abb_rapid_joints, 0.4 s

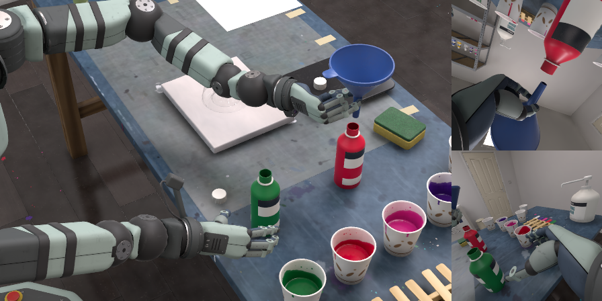R joints 111 27 50 98 0 22 9, 630 18 143, 20 84 -50, 97 -23 0, 78, tips 13 -6 104, 17 85 106, 4 85 106, -10 85 102. L joints 80 48 81 73 -30 10 166, 759 300 213, 89 37 26, -39 92 1, 6, tips 13 -26 104, 13 -51 105, 5 -38 52, -9 -36 47. Torso joints 654. Camera 849 -787 1104, -22 69 -69, 96 27 -3
T_ROB_R: MoveAbsJ [111.2,27.1,49.9,97.6,0.4,22.1,9.0], vmax, fine, tool0;
T_ROB_R: g_MoveTo 78.3;
T_ROB_R: Set_thumb [12.6,-5.7,104.4];
T_ROB_R: Set_index [17.4,85.0,105.6];
T_ROB_R: Set_middle [3.5,85.3,105.6];
T_ROB_R: Set_ring [-10.5,84.9,102.2];
T_ROB_L: MoveAbsJ [79.8,47.8,80.9,73.3,-30.5,9.8,166.0], vmax, fine, tool0;
T_ROB_L: g_MoveTo 6.0;
T_ROB_L: Set_thumb [12.8,-25.5,104.1];
T_ROB_L: Set_index [13.1,-50.7,104.6];
T_ROB_L: Set_middle [5.3,-37.6,52.3];
T_ROB_L: Set_ring [-8.5,-36.2,47.2];
Set_torso [654.2];

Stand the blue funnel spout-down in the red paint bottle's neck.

T_ROB_R: MoveAbsJ [111.3,27.2,49.9,97.6,0.5,22.0,9.0], vmax, fine, tool0;
T_ROB_R: g_MoveTo 78.5;
T_ROB_R: Set_thumb [12.4,-5.8,104.4];
T_ROB_R: Set_index [17.3,85.0,105.7];
T_ROB_R: Set_middle [3.5,85.1,105.6];
T_ROB_R: Set_ring [-10.4,85.1,102.1];
T_ROB_L: MoveAbsJ [77.3,47.1,83.7,72.6,-31.2,9.5,164.1], vmax, fine, tool0;
T_ROB_L: g_MoveTo 0.0;
T_ROB_L: Set_thumb [15.8,-40.6,99.1];
T_ROB_L: Set_index [15.1,-38.2,100.1];
T_ROB_L: Set_middle [5.3,-37.7,52.7];
T_ROB_L: Set_ring [-8.5,-35.7,47.5];
Set_torso [653.4];
